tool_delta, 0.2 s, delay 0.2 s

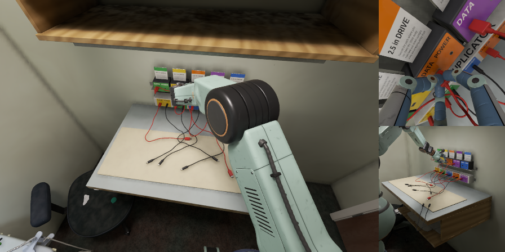R 15 526 677, 20 57 80, -1 81 -58, 5, tips 0 -5 142, 12 4 145, -14 4 146. Base. Head 8 50. Camera 1555, 0 76 65, 100 0 0

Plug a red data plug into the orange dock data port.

R502497509504496507495t500506496i480490488m522490486 B500500500
